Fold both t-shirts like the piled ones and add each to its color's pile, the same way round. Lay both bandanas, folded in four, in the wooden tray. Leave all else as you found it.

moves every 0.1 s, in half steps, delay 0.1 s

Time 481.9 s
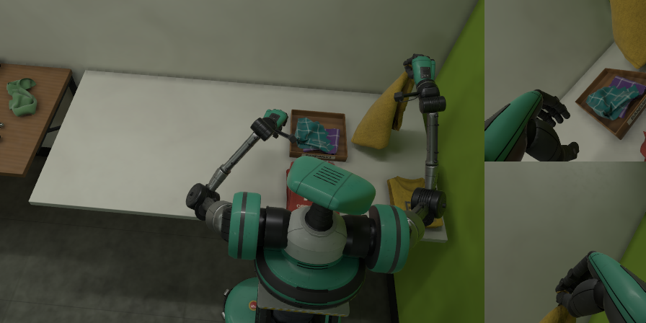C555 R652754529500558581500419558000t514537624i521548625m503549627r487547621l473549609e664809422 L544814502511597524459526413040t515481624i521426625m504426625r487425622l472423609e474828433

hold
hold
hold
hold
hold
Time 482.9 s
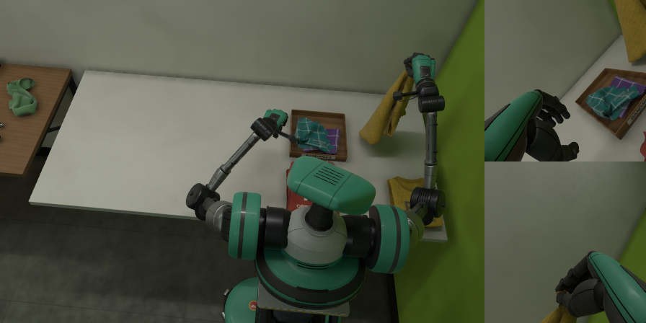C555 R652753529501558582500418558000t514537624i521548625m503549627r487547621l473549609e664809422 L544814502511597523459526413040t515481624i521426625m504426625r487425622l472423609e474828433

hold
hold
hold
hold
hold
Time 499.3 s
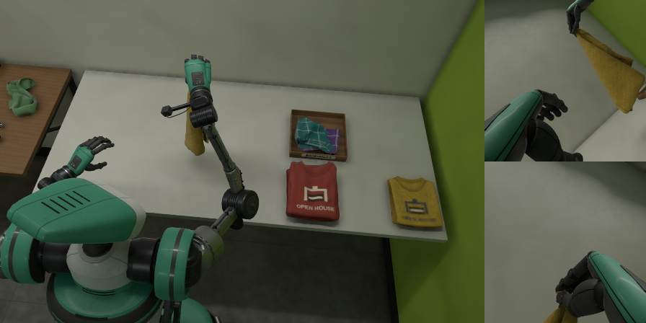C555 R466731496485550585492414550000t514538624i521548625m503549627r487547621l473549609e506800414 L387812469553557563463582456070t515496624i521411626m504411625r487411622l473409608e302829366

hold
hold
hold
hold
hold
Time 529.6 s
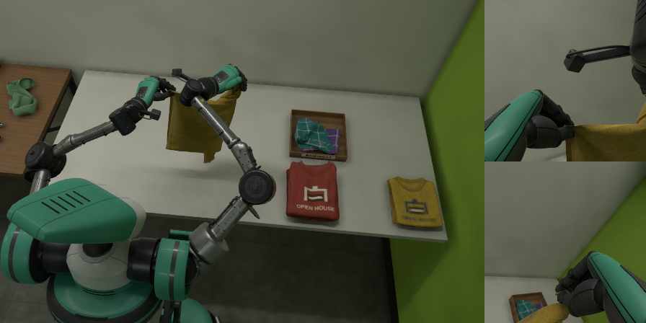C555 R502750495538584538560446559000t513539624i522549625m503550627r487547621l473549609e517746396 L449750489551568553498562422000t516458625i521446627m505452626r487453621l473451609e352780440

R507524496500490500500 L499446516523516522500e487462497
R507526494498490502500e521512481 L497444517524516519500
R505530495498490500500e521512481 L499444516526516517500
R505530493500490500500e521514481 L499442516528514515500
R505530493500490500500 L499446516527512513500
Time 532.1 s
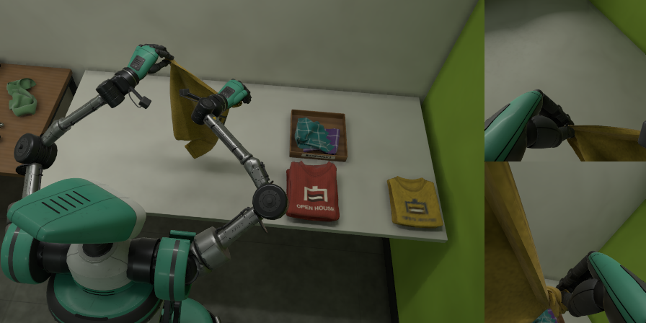C555 R504763493532585542552448568000t513539624i522549625m503550627r487547621l473549609e526754389 L449726498548557567467582454000t517457625i521446627m505452626r487453621l473451609e349767439

hold
hold
hold
hold
hold
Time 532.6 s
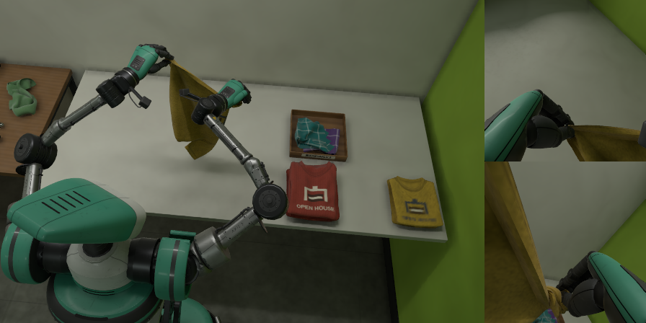C555 R504763493532585542552448568000t513539624i522549625m503550627r487547621l473549609e526754389 L449726498548557567467582454000t517457625i521446627m505452626r487453621l473451609e349767439

hold
hold
hold
hold
hold
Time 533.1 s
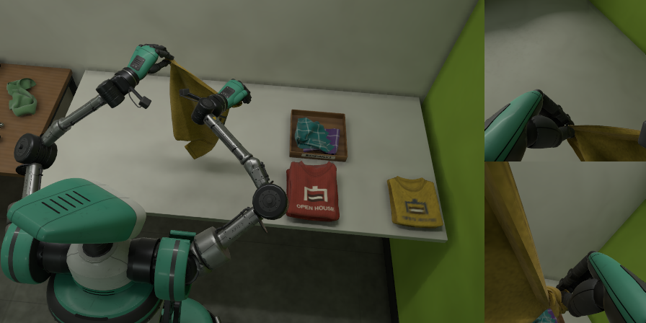C555 R504763493532585542552448568000t513540624i522549625m503550627r487547621l473549609e526754389 L449726498548557567467582454000t517457625i521446627m505452626r487453621l473451609e349767439

Rt506533483i497481491m502489493r500503501l499502501
R504500499t503511495i499503500m500506499r499515502l496512502
R506498499t502484501i500524502m499525501r499524501l497526501
R508498498t501473501i500529501m498530500r500525500l500526500
R507496496t500469501i499526498m500522498r501515499
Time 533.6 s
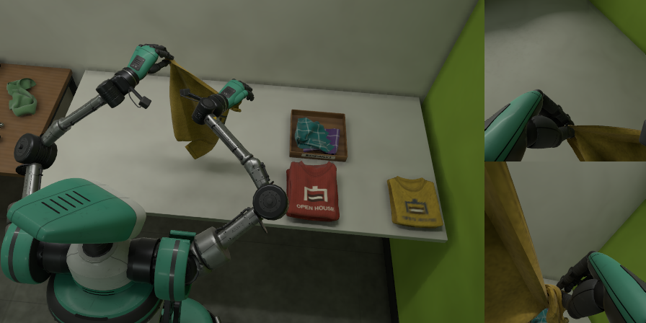C555 R505763493532585542552448568015t515534624i521561628m504566628r486566623l469568611e526754389 L449726498548557567467582454000t517457625i521446627m505452626r487453621l473451609e349767439

R505496497t500484500i499514498m500508497r501511499l502509498
R505494497t500496500i500505499l502506499
R508496498t500501500l501504499
R508494498
R508496498t500501500
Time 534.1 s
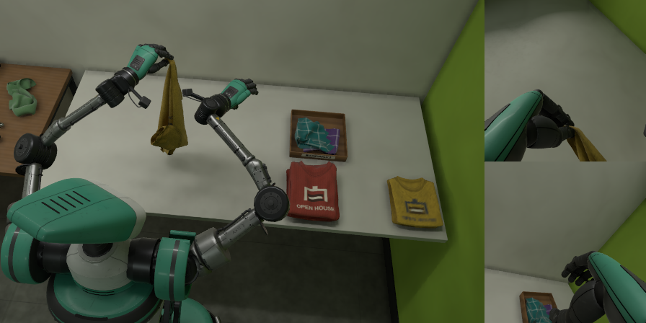C555 R507762492532585542551447568053t515512624i521581625m504580625r487581622l472583609e527754388 L449726498548557567467582454000t517457625i521446627m505452626r487453621l473451609e349767439

R505496497
R505496497
hold
R502498500
R502498500
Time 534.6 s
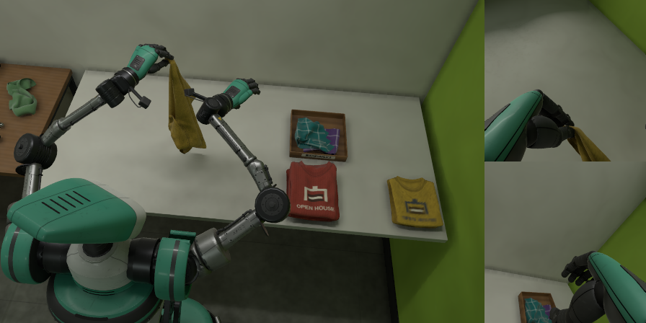C555 R508762492532585542551447568053t515513625i521581625m504580625r487581622l472583609e528755387 L449726498548557567467582454000t517457625i521446627m505452626r487453621l473451609e349767439

hold
hold
hold
hold
hold
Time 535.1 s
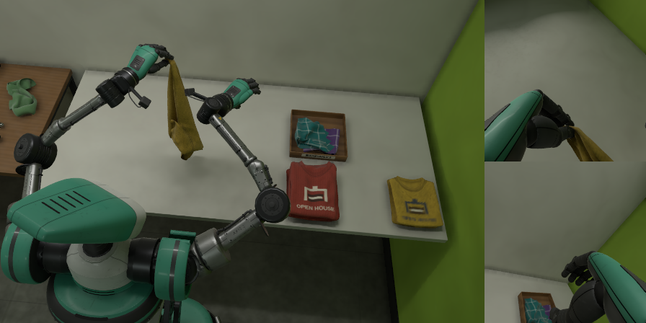C555 R508761492532585542551447568053t515513625i521581625m504580625r487581622l472583609e528755387 L449726498548557567467582454000t517457625i521446627m505452626r487453621l473451609e349767439

hold
hold
hold
hold
hold
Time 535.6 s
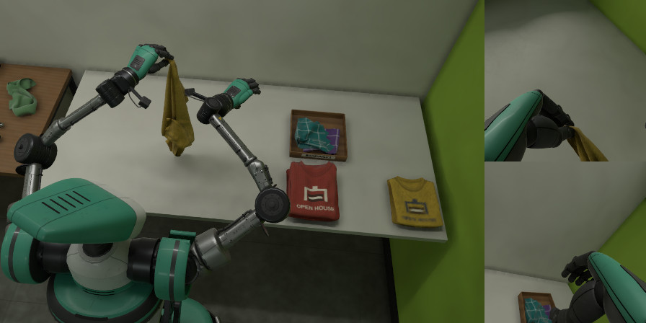C555 R508761492532585542551447568053t515513625i521581625m504580625r487581622l472583609e528755387 L449726498548557567467582454000t517457625i521446627m505452626r487453621l473451609e349767439

R514502497 L497498496498506502500
R527504494500498502500 L497498495499514506500
R547508490501496504500 L494496491500522510500
R554512487503492505500 L494496489502528512500
R554516485504490509500e527524453 L492494489503532514500
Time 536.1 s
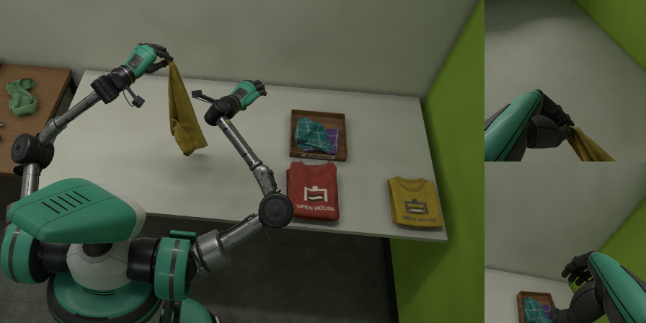C555 R515763491530585543551448568053t515513625i521581625m504580625r487581622l472583609e530757384 L448726496552560561458580457000t517457625i521446627m505452626r487453621l473451609e347767439

R540518486502490512500e524524456 L492494489503532516500
R524520487503488516500 L491494488506532517500
R510526490504486520500 L489494488510530516500
R504528489505484523500 L492494489512530516500
R504528489506482527500 L492496491512528516500
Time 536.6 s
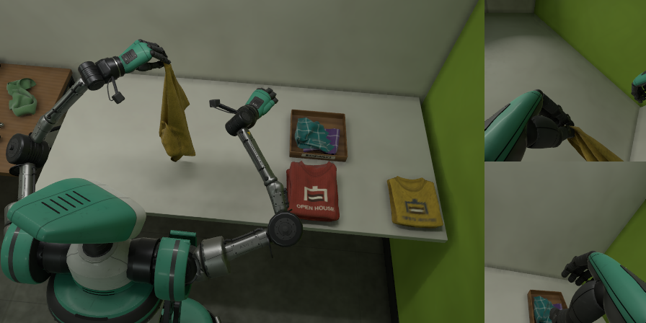C555 R521768488513587548550452572053t515513625i521581625m504580625r487581622l472583609e536764374 L447725493558565550438574476000t517457625i521445627m505452626r487453621l473451609e344765438

R505530487506482529500 L494498491513524516500
R503530487507482531500 L494498491513522514500
R502530489507482531500 L494498491515522511500
R504528489507484531500 L492498491515520511500
R504528489507484531500 L492500493515520511500
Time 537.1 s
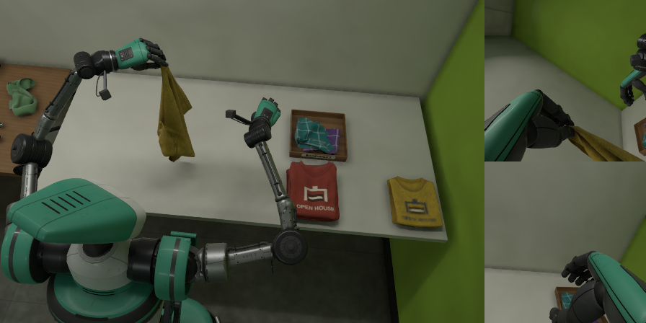C555 R521776485483584552550462578053t515513625i521581625m504580625r487581622l472583609e539772364 L445724491560566545426568499000t517457625i521445627m505452626r487453621l473451609e347766438

R502530489507484533500 L494498493514520509500
R502530489505486534500 L494498493516522509500
R501530487505486532500 L492498491518524508500
R501528485505486532500 L490500492520526510500t504459476
R499528486505486532500 L490500490520526508500
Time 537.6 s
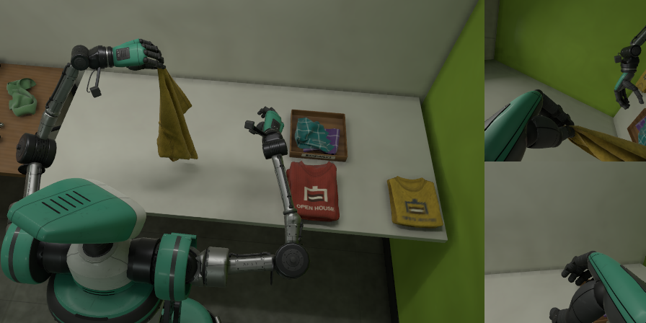C555 R520783482454572552549472583053t515513625i521581625m504580625r487581622l472583609e541778357 L444724489563565542423560523000t517457625i521445627m505452626r487453621l473451609e350766439

R497526486504488530500 L490496490520526508500
R491524488504488528500 L492498489522528508500
R489524486504488528500 L490498492522528508500
R485522487504488528500 L490500492522528506500
R481522488501488526500 L490500492521528504500
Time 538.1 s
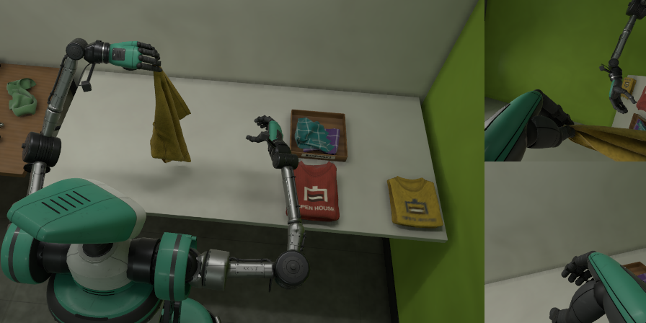C555 R517789479432555548546481587053t515513625i521581625m504580625r487581622l472583609e541781352 L441724487569561539429548551000t518457625i521445627m505452626r487453621l473451609e355764439

R479520486501490526500 L490500490523528503500
R477520486501490526500 L490498492523526503500
R477520486501490524500 L490498492523526501500
R475518487501490522500 L490498492523528501500
R472518485501490522500 L488502492523528501500
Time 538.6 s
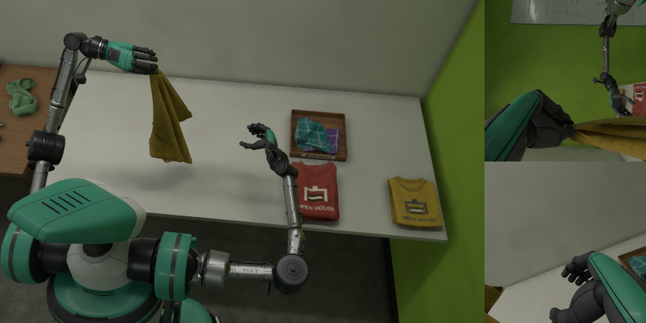C555 R511794475418538542542490590053t515513625i521581625m504580625r487581622l472583609e540783349 L439724484577555533443534575000t518457625i521445627m505453626r487453621l473451609e360760438

R470518486501492522500 L488500492522528499500
R471516488499492523500 L490500492522526497500
R473514489498492521500e498510498 L491500494520524498500
R477510488499494516500e498512498 L492500493516522499500
R484508491500496512500e497516496 L495500495512516500500
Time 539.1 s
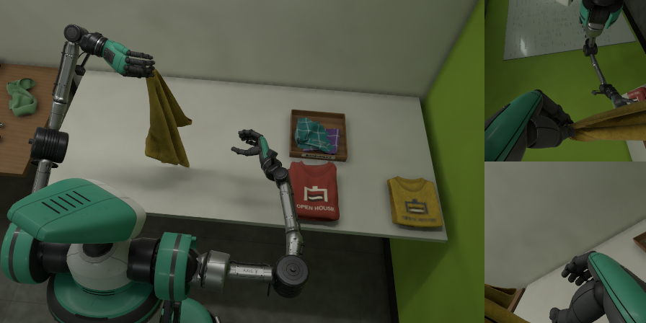C555 R504798472409522536537498593053t515513625i521581625m504580625r487581622l472583609e540784348 L436724483584548524463519591000t518457625i521444627m505453626r487453621l473451609e366753434

R488504492500496508500e498514498 L497498495510512498500
hold
hold
hold
hold
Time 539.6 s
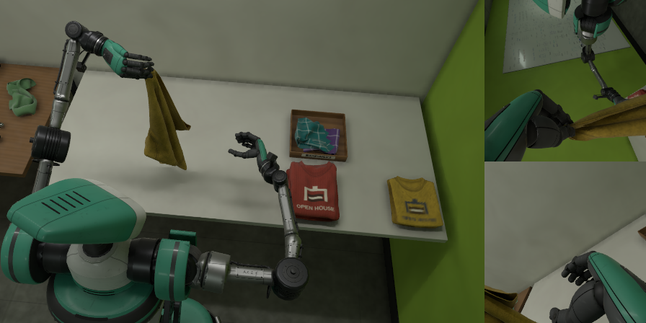C555 R502799471408517534535500594053t515513625i521581625m504580625r487581622l472583609e540787348 L436724482586546520470514594000t518456625i521444627m505453626r487453621l473451609e370746431

hold
hold
hold
hold
hold
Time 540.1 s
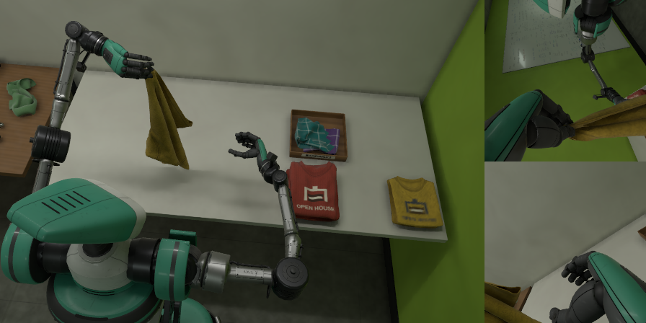C555 R502799471408517534535500594053t515513625i521581625m504580625r487581622l472583609e540787348 L436724482586546520470514594000t518456625i521444627m505453626r487453621l473451609e370746431

hold
hold
hold
hold
hold
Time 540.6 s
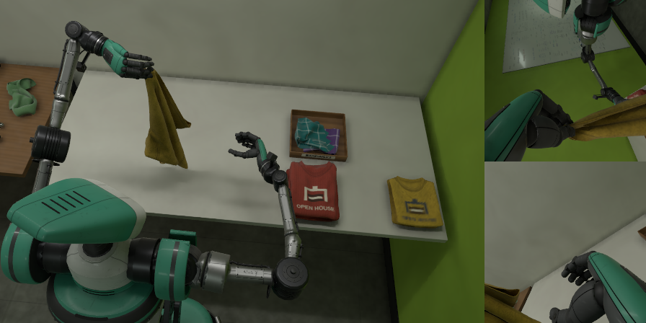C555 R502799471408517534535500594053t515513625i521581625m504580625r487581622l472583609e540787348 L436724482586546520470514594000t518456625i521444627m505453626r487453621l473451609e370746431

hold
R487492507500498498500
R475482516499494496500
R458472525499490494500
R447468529499488494500
R437468532498488492500
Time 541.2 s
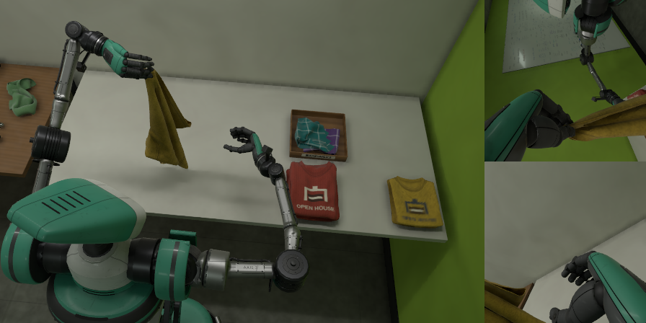C555 R496795474407520529530500595053t515513625i521581625m504580625r487581622l472583609e541783352 L436724482586546520470514594000t518457625i521444627m505453626r487453621l473451609e370746431

R435472532499488494500
R432478528499490494500
R430486527497490496500e494486550
R427490523499490496500e492494549 Le498500500
R429498521499492496500e489500547
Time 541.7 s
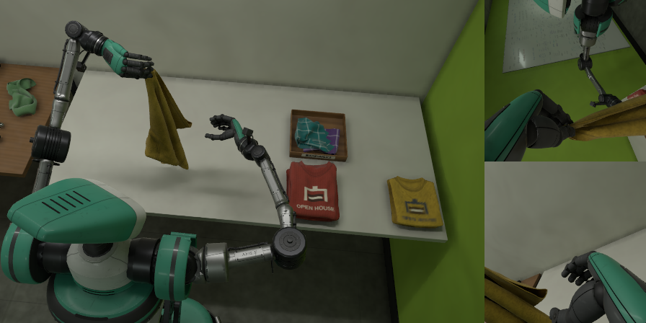C555 R479790481405525519520500598053t515513625i521581625m504580625r487581622l472583609e540776365 L436724482586546520470514594000t518457625i521444627m505453626r487453621l473451609e371745430

R428500519500492498500e489498545
R426506516500492498500e489502543
R433506514e488506541
R443508510500496500500e489506535
R458508507e491504526
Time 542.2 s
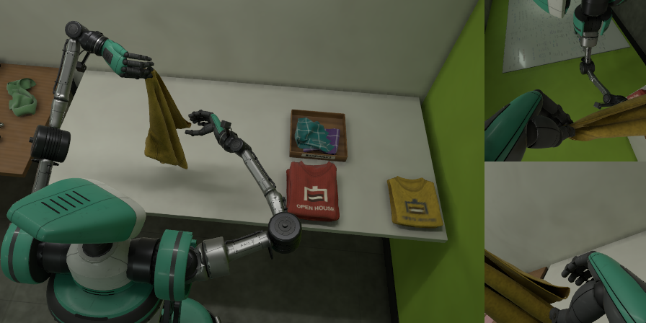C555 R462791486405527514514500599053t515513625i521581625m504580625r487581622l472583609e537776377 L436724482586546520470514594000t518457625i521444627m505453626r487453621l473451609e370746431

R470506504500498500500e493504518
R484502501
hold
hold
hold
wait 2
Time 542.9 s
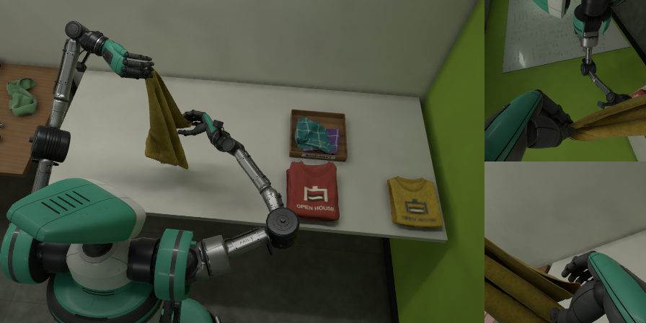C555 R456792486405527512513500599053t515513625i521581625m504580625r487581622l472583609e536777381 L436724482586546520470514594000t518457625i521444627m505453626r487453621l473451609e370746431

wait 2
Rt500502500i500498500m500499500r500498500l500498500
Rt500505500i500495500m500495500r500495500l500495500
Rt500505500i500495500r500495500l500495500
Rt500505500i500495500m500495500r500495500l500495500
Rt500504500i500495500m500495500r500495500l500495500
Rt500504500i500495500m500495500r500495500l500495500
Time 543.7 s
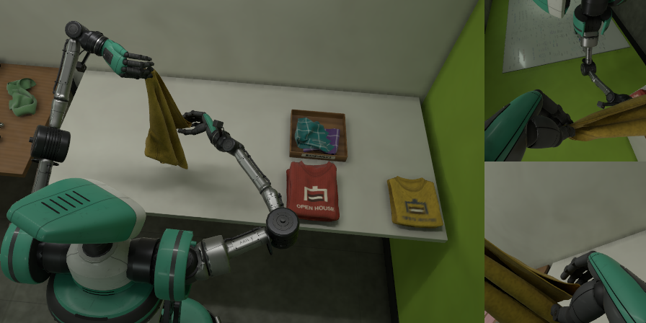C555 R456792486405527512513500599041t515519625i521575625m504574625r488575622l472577609e536777381 L436724482586546520470514594000t518457625i521444627m505453626r487453621l473451609e370746431

Rt500504500i500495500m500495500r500495500l500495500
Rt500505500i500495500m500495500r500495500l500495500
Rt500505500i500495500m500495500r500495500l500495500
Rt500505500i500495500m500495500r500495500l500495500
Rt500505500i500495500m500495500r500495500l500495500
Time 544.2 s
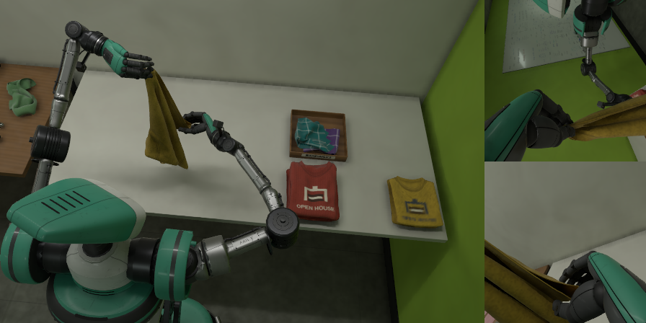C555 R456792486405527512513500599026t515525625i521566625m504566625r488567622l472568609e536777381 L436724482586546520470514594000t518457625i521444627m505453626r487453621l473451609e370746431

Rt500505500i500495500m500495500r500495500l500495500
Rt500505500i500494500m500495500r500495500l500495500
Rt500505500i500494500m500495500r500495500l500495500
Rt500505500i500494500m500495500r500495500l500495500
Rt499506500i500494500m500495500r500494500l501494500
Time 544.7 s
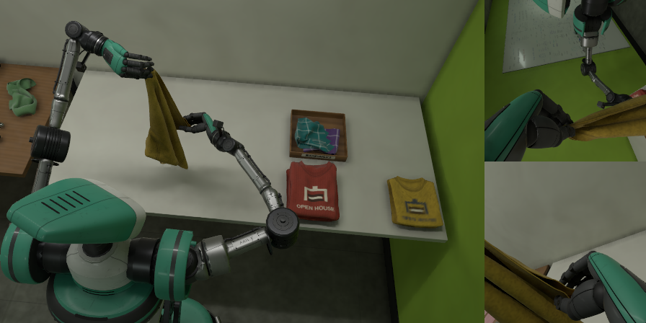C555 R456792486405527512513500599010t516533625i521558626m504558625r488559622l472560609e536777381 L436724482586546520470514594000t518457625i521444627m505453626r487453621l473451609e370746431

Rt499506500i500494500m500495500r500494500l501494500
Rt500506499i500494499m500495500r500494500l500494500
Rt500506500i500493499m500495500r500494500l500495500
Rt500507499m500494499r500495500l500495500
Ri499496499m501497499
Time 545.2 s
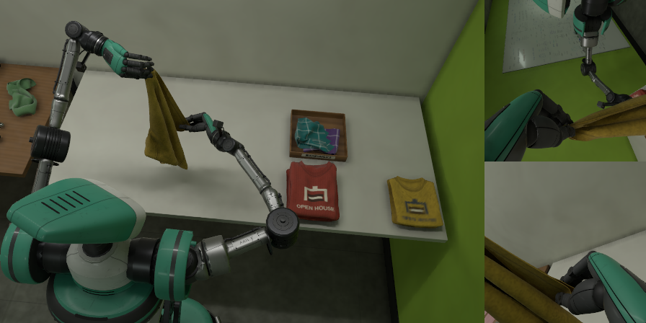C555 R456792486405527512513500599000t515538626i522552626m503552626r487549622l472552609e536777381 L436724482586546520470514594000t518457625i521444627m505453626r487453621l473451609e370746431

Rt502523491i498488495m501493496
Rt504537482i497479491m501489494
Rt506543475i497475488m501487493
hold
Rt506541476
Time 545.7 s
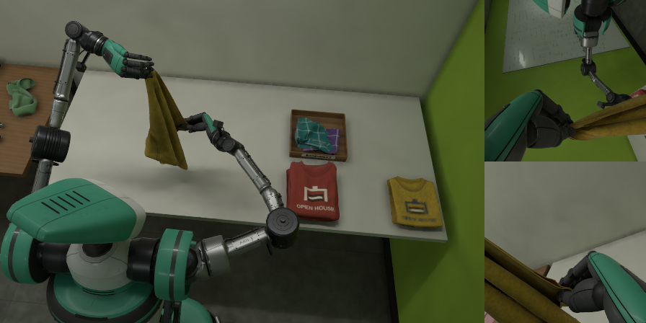C555 R456792486405527512513500599000t515541625i522552626m502548624r487547622l472549609e536777381 L436724482586546520470514594000t518457625i521444627m505453626r487453621l473451609e370746431

Rm503490495
Ri496474487
hold
hold
hold
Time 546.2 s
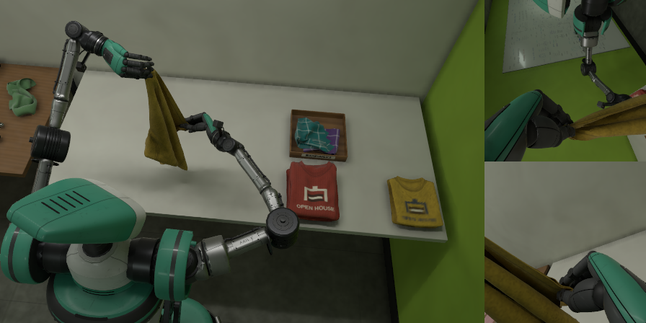C555 R456792486405527512513500599000t515542625i522552626m502548625r487547622l472549609e536777381 L436724482586546520470514594000t518457625i521444627m505453626r487453621l473451609e370746431

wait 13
R505488495503500493500 L484496501498496502500
R514474487505500487500e503490487 L468494505497492505500
R520456479508498480500 L446494507493486506500
R523444475511498473500 L434494508489480508500
R521436475514498469500 L426494509486476509500
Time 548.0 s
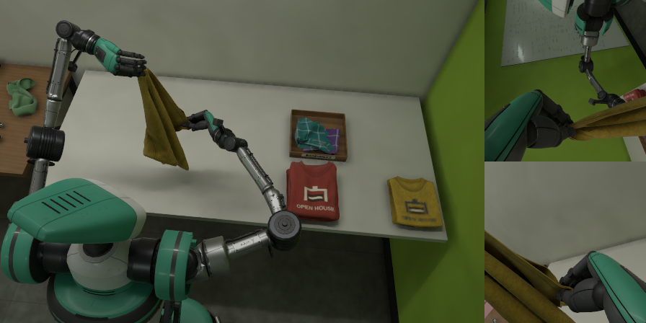C555 R460786484408536513511495599000t515542625i522553626m502548625r487547622l472549609e537775378 L429723483583550525463516591000t518457625i521444627m505453626r487453621l473451609e364749433

R516434478515500466500 L428496507484476510500
R511438483515500466500 L433502504482476510500
R508438490516500468500 L437508501479476508500
R505440493516502468500 L441514500479474508500
R501440494516502468500 L443520500477474507500e437532501
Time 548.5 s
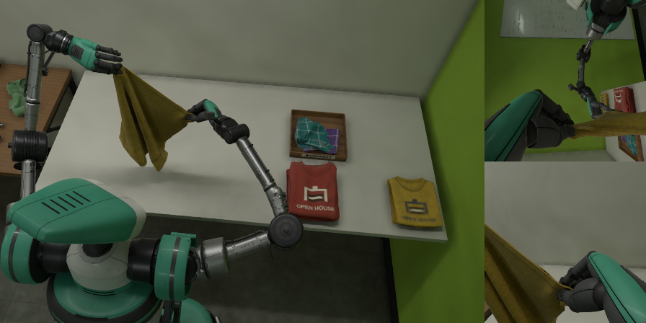C555 R464771480421559519507479597000t515542624i522553626m502548625r487547622l472549609e537768374 L411724485572561533442526578000t518456625i522444627m505453626r487453621l473451609e349756436

R498440492516504468500 L447522499477476507500
R498440492518506470500 L451524500477476505500
R494442493518506470500e490464500 L457528501476476503500
R493442495518508470500 L460530502478476501500
R491440498518510470500 L462534504477476499500
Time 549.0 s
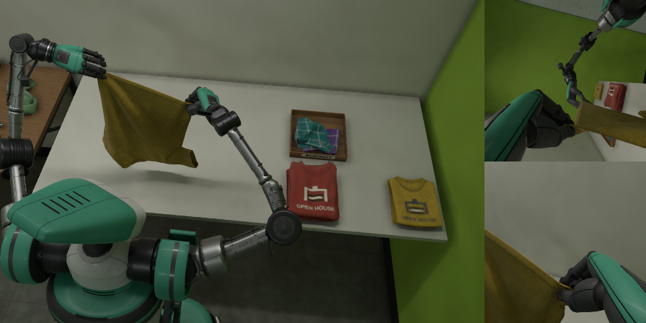C555 R464757479441574532503463593000t515542624i522553626m502548625r487547622l472549609e535761374 L398731485561571534426536556000t518456625i522444627m505453626r487453621l473451609e335765435

R487442497519510472500 L466536503479476498500
R485448495517510474500 L472536502481478498500
R487454497514510479500 L476532503483482497500
R489464498511508483500 L484526501487488497500
R492476500508506488500 L490520500491492498500
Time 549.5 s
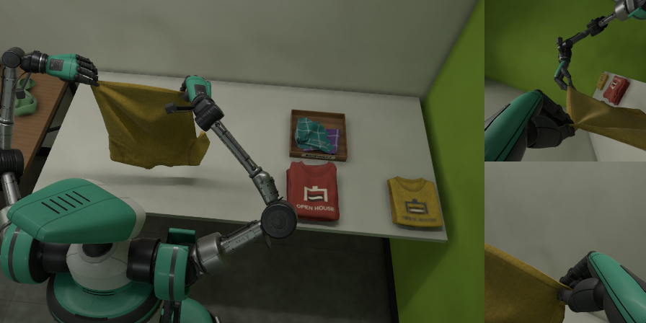C555 R462744479462580547501450586000t515542624i522553626m502548625r487547622l472549609e531752376 L390740486556576533418546535000t518456625i522444627m505453626r487453621l473451609e324775432

R496488499 L496512501496494499500
hold
R502498498502500500500
L500498498
hold
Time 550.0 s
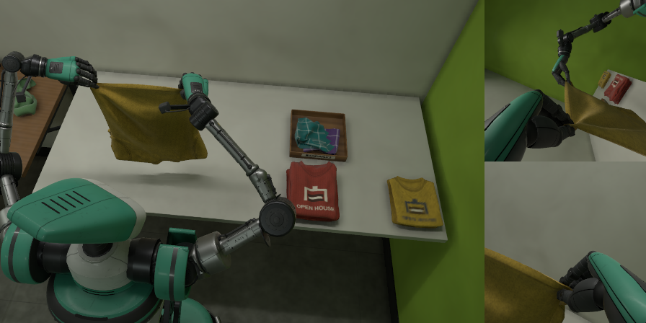C555 R461742479466580550500447585000t515542624i522553626m502548625r487547622l472549609e530750377 L390742486556576533417547531000t518456625i522444627m505453626r487453621l473451609e322778431

R500500500
hold
L498498500
hold
hold
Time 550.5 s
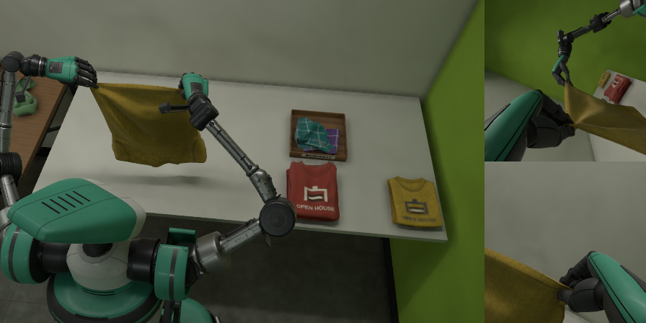C555 R461742479466580550500447585000t515542624i522553626m502548625r487547622l472549609e530750377 L389742486556576533417547531000t518456625i522444627m505453626r487453621l473451609e322778431

hold
hold
hold
hold
hold
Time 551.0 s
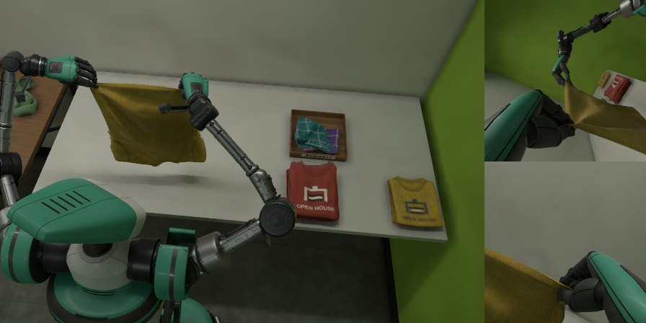C555 R461742479466580550500447585000t515542624i522553626m502548625r487547622l472549609e530750377 L390742486556576533417547531000t518456625i522444627m505453626r487453621l473451609e322778431

hold
hold
hold
hold
hold
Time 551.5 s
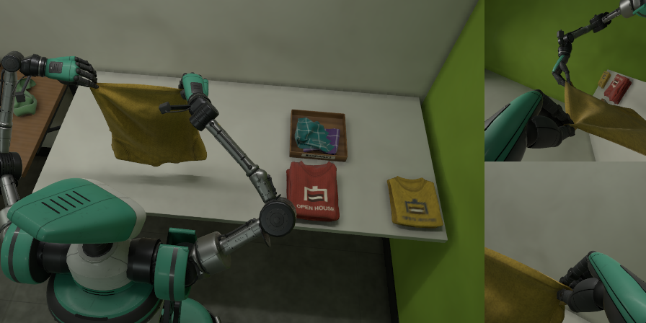C555 R461742479466580550500447585000t515542624i522553626m502548625r487547622l472549609e530750377 L390742486556576533417547531000t518456625i522444627m505453626r487453621l473451609e322778431

hold
hold
hold
hold
hold
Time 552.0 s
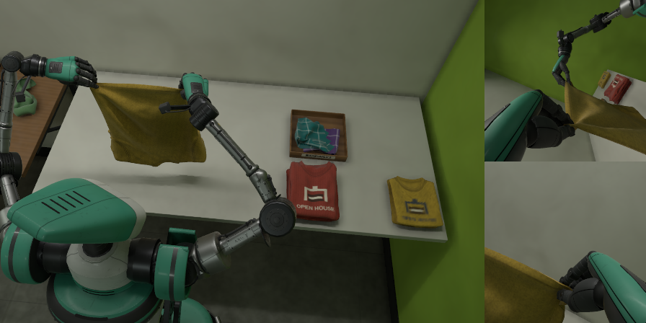C555 R461742479466580550500447585000t515542624i522553626m502548625r487547622l472549609e530750377 L390742486556576533417547531000t518456625i522444627m505453626r487453621l473451609e322778431

hold
hold
hold
hold
hold
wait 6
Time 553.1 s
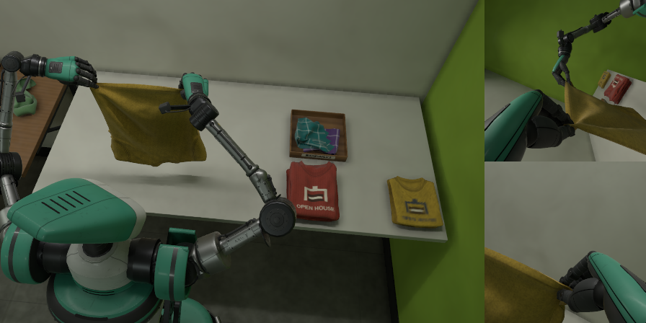C555 R461742479466580550500447585000t515542624i522553626m502548625r487547622l472549609e530750377 L390742486556576533417547531000t518456625i522444627m505453626r487453621l473451609e322778431

hold
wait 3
R508500490498500500500 L508498490
R518502480496500501500 L516500480500498502500
R530506469494500499500 L528500468498498502500e488504492
R539512461494500499500 L536500458498496502500
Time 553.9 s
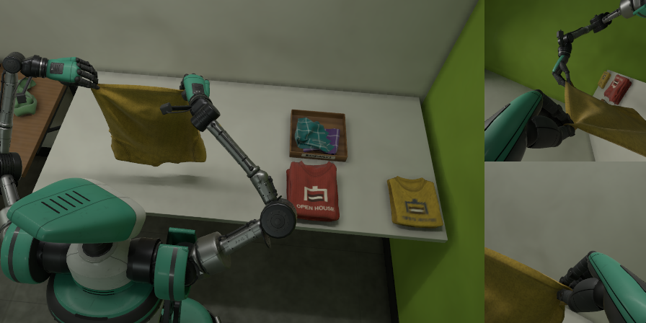C555 R463742478466580549501448585000t515542624i522553626m502548625r487547622l472549609e531751375 L391742485555577533417547530000t518456625i522444627m505453626r487453621l473451609e321778431

R540514457492500500500 L540502455498496502500
R538520455489500498500 L540504455496496503500
R536522458487500499500 L536506458496496501500
R535526460485500497500 L534508458496496503500
R533528460485500497500 L532508459495496503500
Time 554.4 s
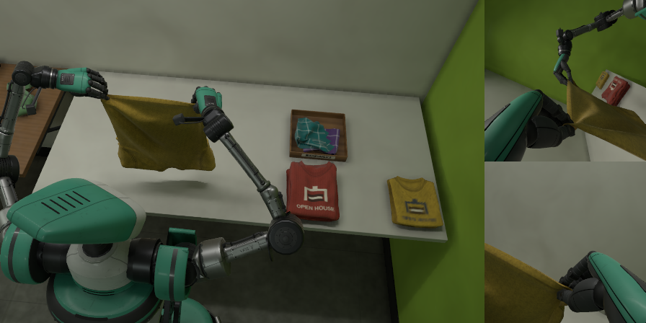C555 R472747467467584543501454589000t515542624i522553627m502548625r487547622l472549609e536758367 L401743474552578533415546526000t518456625i522444627m505453626r487453621l473451609e319779430

R528530459485500497500 L532508457495494503500
R526534460483502497500 L530512457495494503500
R524536460481502496500 L528514457493494506500
R521540465478500494500 L522518461493494506500
R518544468478500494500 L521522463493492506500e486496491
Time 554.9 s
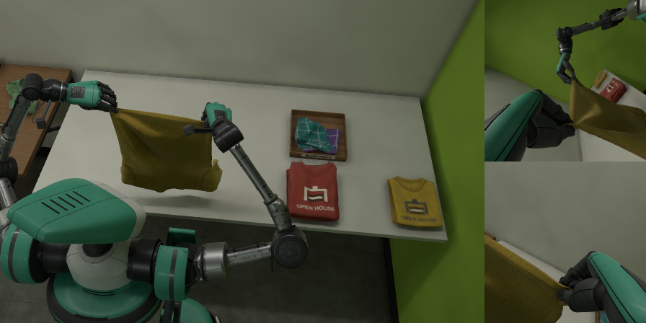C555 R479755457469590532501467594000t515543624i522553627m502548625r487547622l472549609e539765361 L408746463548582532412543520000t518456625i522444627m505453626r487453621l473451609e318780429

R512548471480500494500 L518530470493492506500
R510550478482502493500 L513534475491492504500
R499552494488502492500 L500540492492494502500
R488552511494502493500 L488542509494496501500
R475546526499500494500 L477542525496498501500
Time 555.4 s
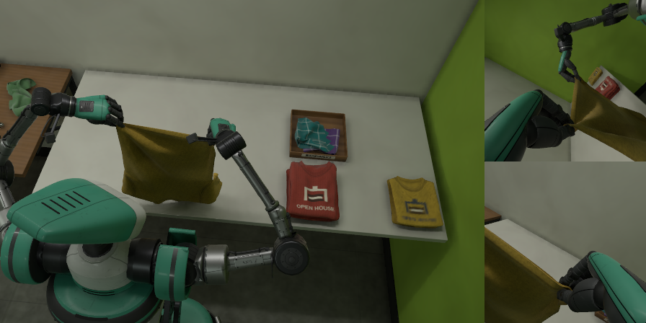C555 R482768450474595518501482598000t515543624i522553627m502548625r487547622l472549609e540769359 L412754456542586529409541511000t518456625i522444627m505453626r487453621l473451609e314781427

R468538533499500494500 L468538533
R462530534499502494500 L463534536496498501500
R458526533501502496500 L458528535
R456520532501502496500 L456524532496498501500
R451516531501500496500 L453520530496498501500
